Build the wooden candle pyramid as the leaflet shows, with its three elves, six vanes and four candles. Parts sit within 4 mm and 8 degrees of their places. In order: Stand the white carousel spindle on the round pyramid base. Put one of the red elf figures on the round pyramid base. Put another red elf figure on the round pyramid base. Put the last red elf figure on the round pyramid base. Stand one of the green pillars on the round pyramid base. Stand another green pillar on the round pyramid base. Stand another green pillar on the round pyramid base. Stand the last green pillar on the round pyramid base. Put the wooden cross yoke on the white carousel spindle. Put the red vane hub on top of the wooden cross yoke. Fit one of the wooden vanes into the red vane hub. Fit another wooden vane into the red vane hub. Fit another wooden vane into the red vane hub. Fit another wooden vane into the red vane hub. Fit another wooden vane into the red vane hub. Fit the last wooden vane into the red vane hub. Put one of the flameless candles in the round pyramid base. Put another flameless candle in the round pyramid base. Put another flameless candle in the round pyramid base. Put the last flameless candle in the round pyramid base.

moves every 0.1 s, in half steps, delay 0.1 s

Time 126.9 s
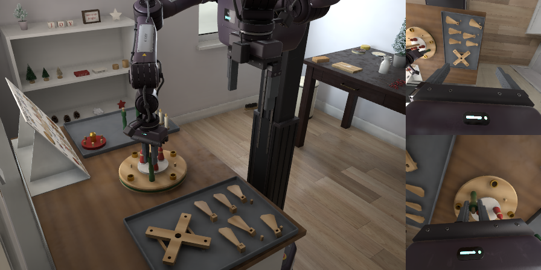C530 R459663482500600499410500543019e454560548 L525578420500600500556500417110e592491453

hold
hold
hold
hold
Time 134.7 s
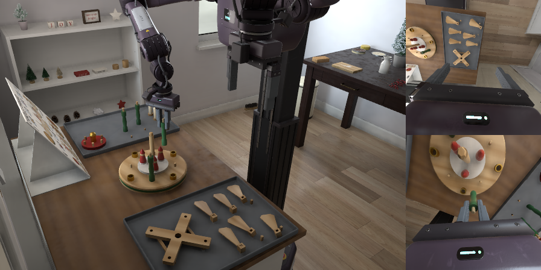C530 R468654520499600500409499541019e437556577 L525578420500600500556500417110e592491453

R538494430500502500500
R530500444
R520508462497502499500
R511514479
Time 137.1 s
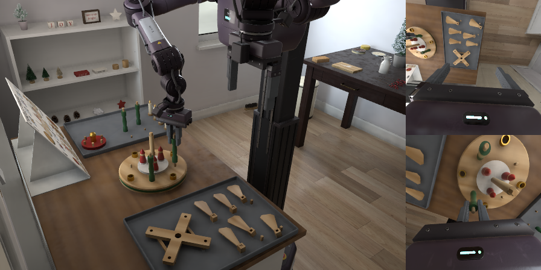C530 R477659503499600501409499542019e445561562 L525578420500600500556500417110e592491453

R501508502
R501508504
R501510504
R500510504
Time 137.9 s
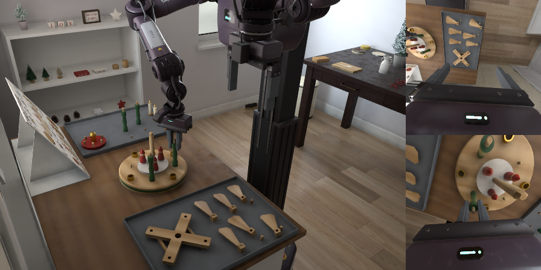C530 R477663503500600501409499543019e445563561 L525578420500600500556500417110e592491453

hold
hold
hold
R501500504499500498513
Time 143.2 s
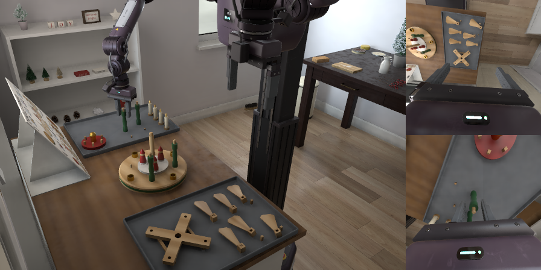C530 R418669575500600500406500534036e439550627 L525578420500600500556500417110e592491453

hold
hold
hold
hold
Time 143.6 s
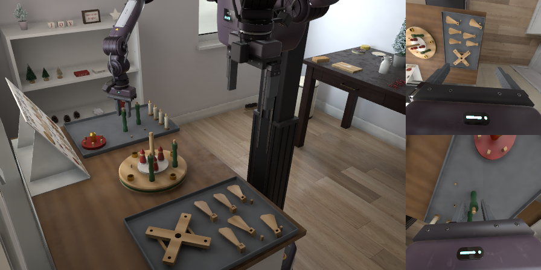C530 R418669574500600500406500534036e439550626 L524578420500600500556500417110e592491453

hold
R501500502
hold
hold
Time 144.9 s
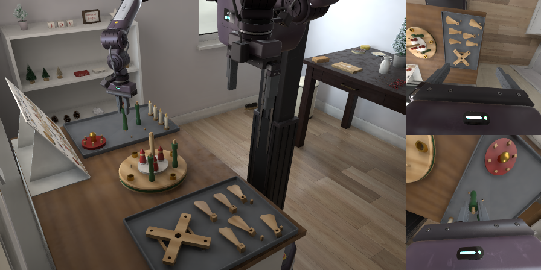C530 R423658556500600500407500536019e436548617 L524578420500600500556500417110e592491453

R527486407500504500500e483502415
R527486407500504500500
R525486407
R527488408500504500500
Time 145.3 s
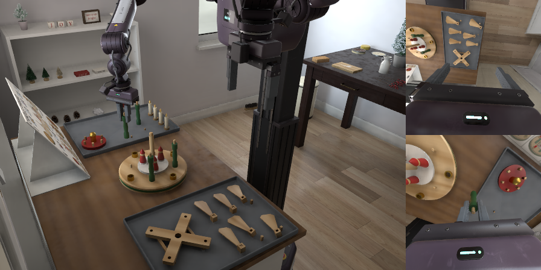C530 R428656534500600500408500538019e433549598 L525578420500600500556500417110e592491453

R525488407
R525488407498504501500
R524488412
R523490421498502501500
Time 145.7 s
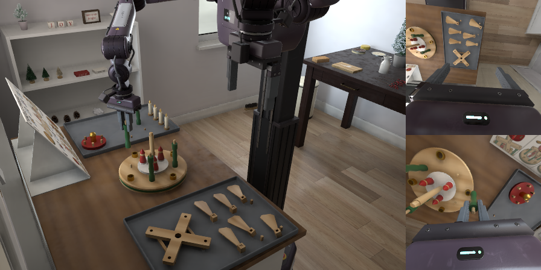C530 R434653513500600500409500541019e435551580 L525578420500600500556500417110e592491453

R519494433
R516500447500502500500
R511508466
R506514481
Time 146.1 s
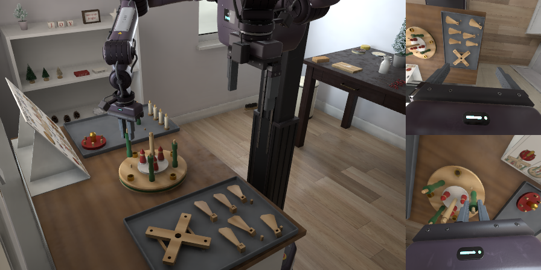C530 R438654500500600501409500542019e440553568 L525578420500600500556500417110e592491453

R502518495
R501518502
R500510504
R501502504
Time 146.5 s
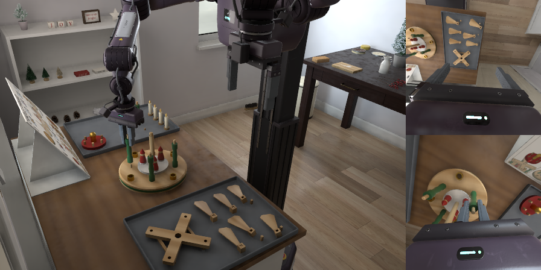C530 R438657499500600500409500542019e441555566 L525578420500600500556500417110e592491453

hold
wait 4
R500498504
hold
hold
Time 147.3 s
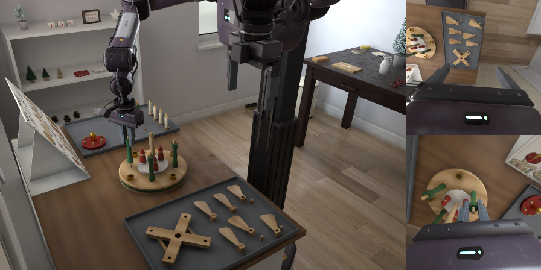C530 R438657500500600500409500542019e441555566 L525578420500600500556500417110e592491453

R501498504
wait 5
R501500504
R501506504
R501510502499502498500
R501510502
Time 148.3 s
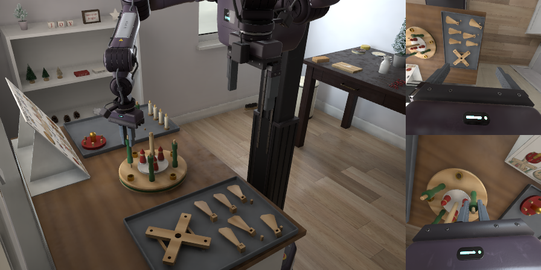C530 R438658500500600500409500542019e441556566 L525578420500600500556500417110e592491453

R501508502500500500500
R501508504
R501508504
R501510504
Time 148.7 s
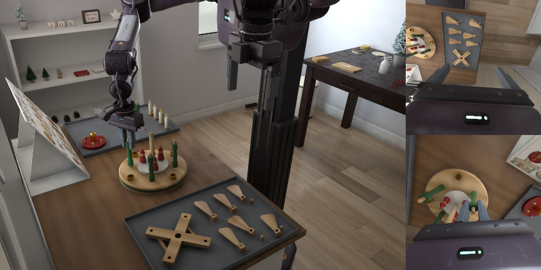C530 R438660499501600500410501543019e442557565 L525578420500600500556500417110e592491453

R502516506
R500520506
R500524506
R499500503500500500500
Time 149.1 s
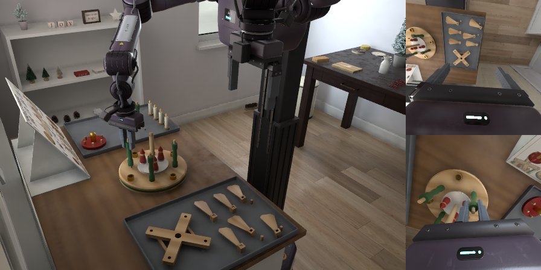C530 R438661499500600500410500543019e442558565 L525578420500600500556500417110e592491453

hold
hold
hold
hold
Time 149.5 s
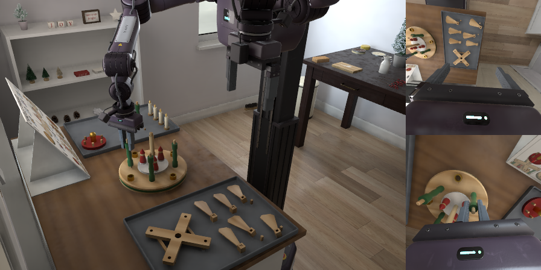C530 R437661499500600500410500543019e442557565 L525578420500600500556500417110e592491453

hold
hold
R501490502
R501482504
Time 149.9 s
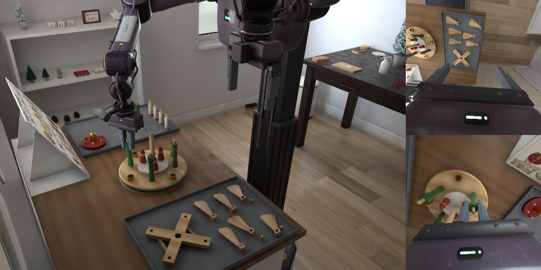C530 R437661499500600500410500543019e442557565 L525578420500600500556500417110e592491453

R501486504
hold
hold
hold
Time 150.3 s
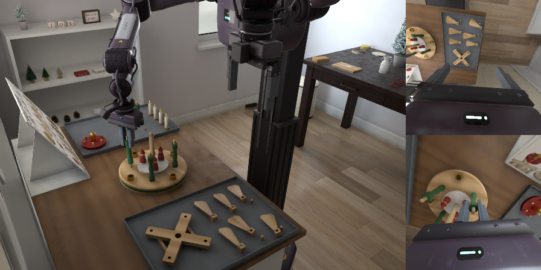C530 R437659499500600500410500543019e441556565 L525578420500600500556500417110e592491453

hold
hold
hold
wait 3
R500500504498500501500
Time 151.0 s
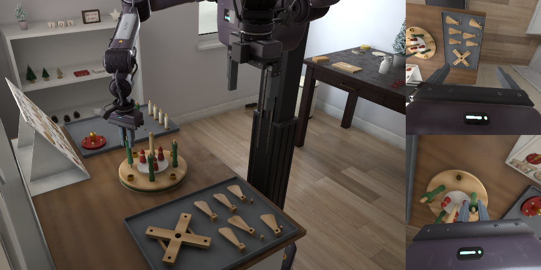C530 R438659499500600500410500543019e441556565 L525578420500600500556500417110e592491453

R501502508494500502500
R503506507493500503500
R502508506
R501508504
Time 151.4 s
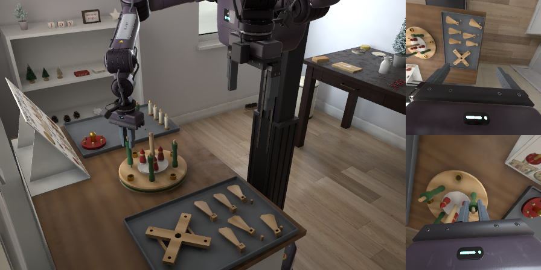C530 R437660499499600496410500543019e440556568 L525578420500600500556500417110e592491453

R503508503
R503510501
R501512502
R500508504
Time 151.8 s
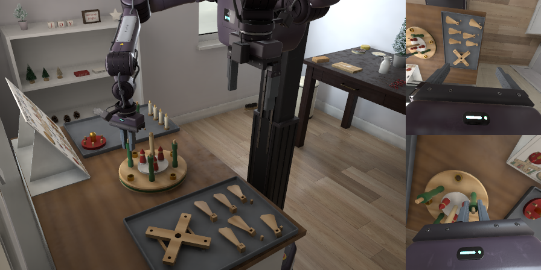C530 R438662499499600497410500543019e441558568 L525578420500600500556500417110e592491453

R501508504
R501506504
hold
hold
R501500504500500500513
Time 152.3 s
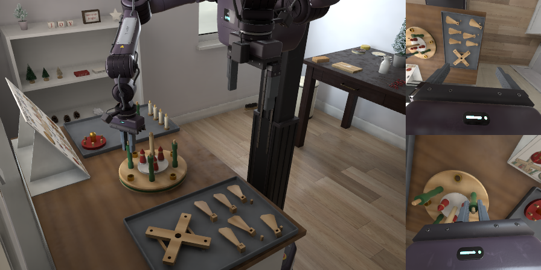C530 R438664499499600496410500543019e441559568 L525578420500600500556500417110e592491453

hold
hold
hold
hold
hold
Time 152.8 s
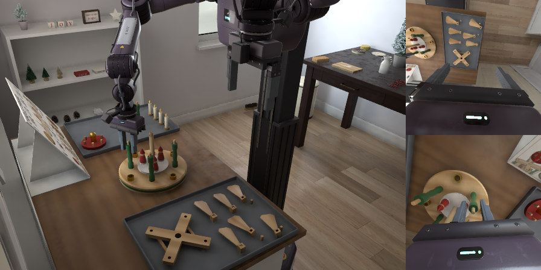C530 R438664499499600496410500543032e441559568 L525578420500600500556500417110e592491453

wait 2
R499474503
R500450506500500500504
R499442526
R496448553
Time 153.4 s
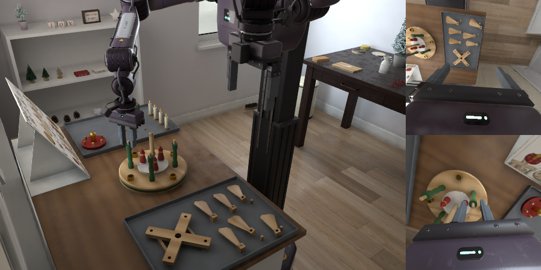C530 R438655501499600496410500543032e438554572 L525578420500600500556500417110e592491453

R493466578502498499500
R492488597502496499500
R491498606
R490500604501496497500
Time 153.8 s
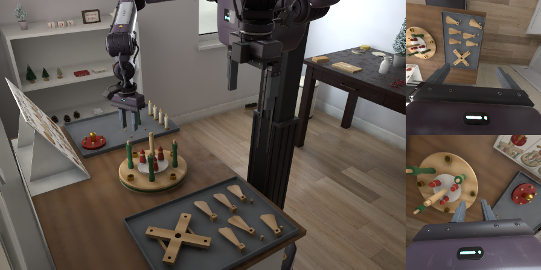C530 R436651518499600497409500541036e434551585 L525578420500600500556500417110e592491453

R492502603
R492502603502496499500
R492500603e510484582
R492500603502498499500
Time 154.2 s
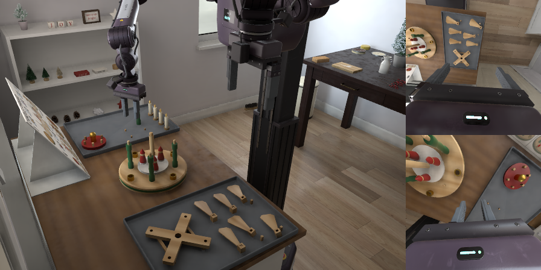C530 R433652544499600498408500538036e434548611 L525578420500600500556500417110e592491453

R492502603502496499500
R493502605
R491502606502498499500
R491502602502496499500
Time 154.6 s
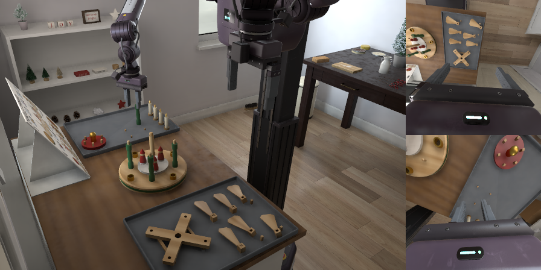C530 R431652567500600499407500536036e441546631 L525578420500600500556500417110e592491453

R492502597
R494504590502498499500
R495508577
R497512559500498500500
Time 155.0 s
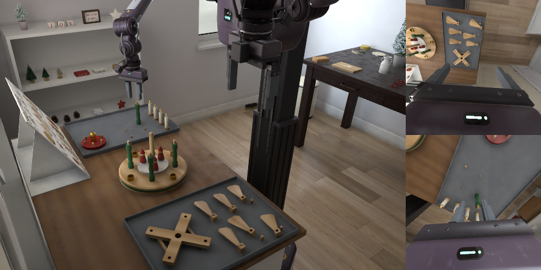C530 R429653587500600500406500534036e451545646 L525578420500600500556500417110e592491453

R498518535
R499520515
R501512504
R503502501
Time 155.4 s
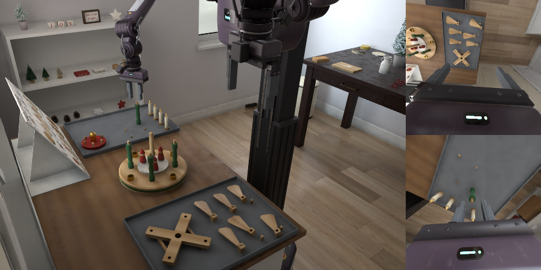C530 R428657591500600500406500534036e453546648 L524578420500600500556500417110e591491453

hold
hold
hold
hold
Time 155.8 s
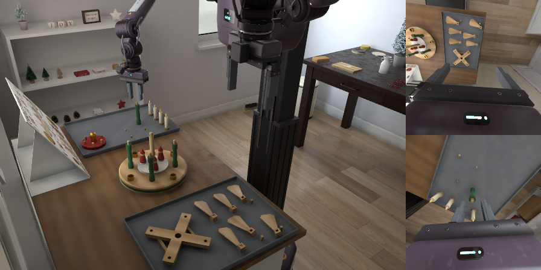C530 R428657592500600500406500534036e453546648 L525578420500600500556500417110e592491453

R501498497
hold
hold
hold
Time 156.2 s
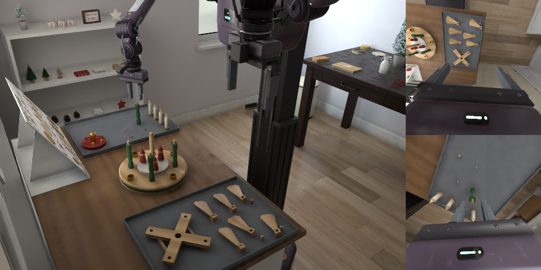C530 R428657591500600500406500534036e453546648 L524578420500600500556500417110e592491453

hold
R507518502
R509538501
R505544502
R503540501e480506475
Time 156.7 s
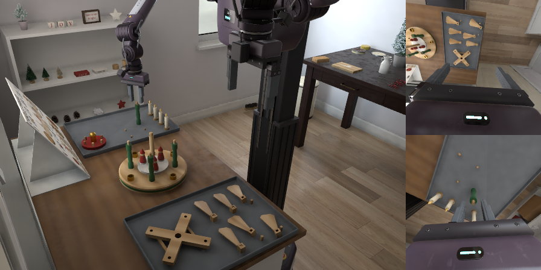C530 R429661591500600500406500534036e451547646 L525578420500600500556500417110e592491453

R503532501e483506477
R500520500501500502500
R503510501
R503502501
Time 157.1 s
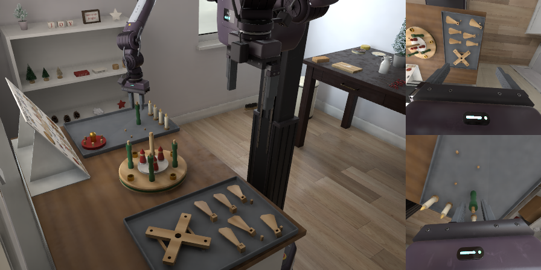C530 R429669591500600500406500534036e448548642 L524578420500600500556500417110e592491453

hold
R503498501500500500464
hold
hold
hold
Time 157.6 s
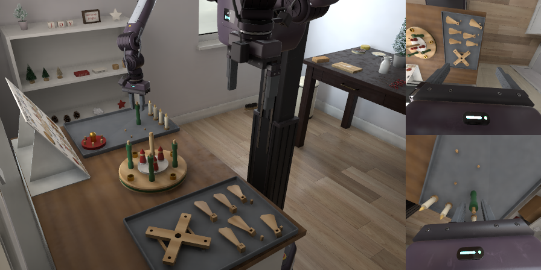C530 R429669591500600500406500534036e448548642 L525578420500600500556500417110e592491453

hold
hold
hold
hold
R502478499
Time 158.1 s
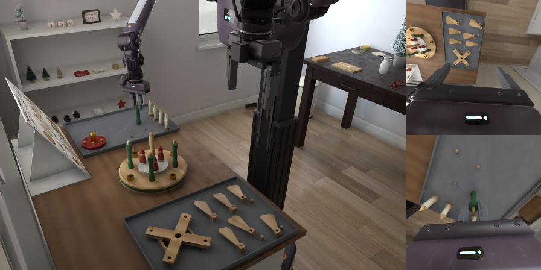C530 R429669591500600500406500534019e448548642 L525578420500600500556500417110e592491453

R503456497
R510456477
R522464451500502500500
R529474425
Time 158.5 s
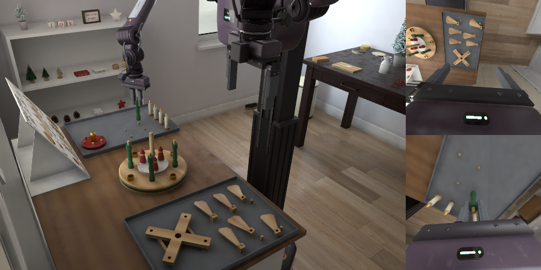C530 R430662589500600500406500534019e450547644 L525578420500600500556500417110e592491453

R535482407500504500500
R537486400
R539486400500504500500e454504413
R540486402500504500500e459506404
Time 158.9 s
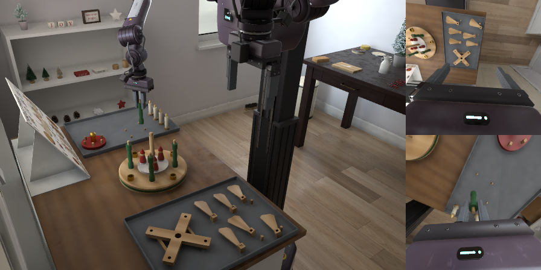C530 R437658570500600500407500536019e442548632 L524578420500600500556500417110e591491453

R539484404500504500500
R539486404499504498500
R538486402500504500500
R537488405500504500500
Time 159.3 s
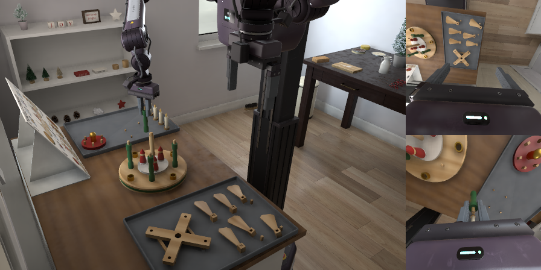C530 R446655545500600500408500540019e434551606 L525578420500600500556500417110e592491453

R534488410498504501500
R530492420
R525498437500502500500e506504425
R518506457
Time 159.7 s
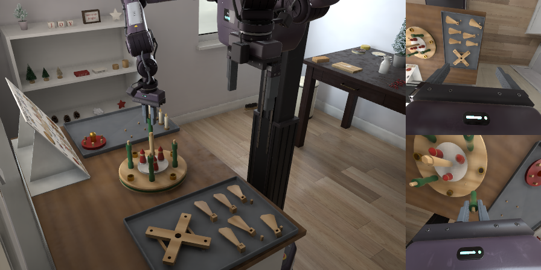C530 R454653525500600500409500542019e434553588 L525578420500600500556500417110e592491453

R510514475498502501500
R507518489
R503520501
R500512504
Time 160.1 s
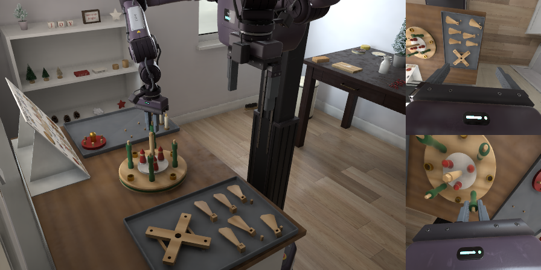C530 R456656520500600500410500543019e435555583 L525578420500600500556500417110e592491453

hold
hold
hold
hold
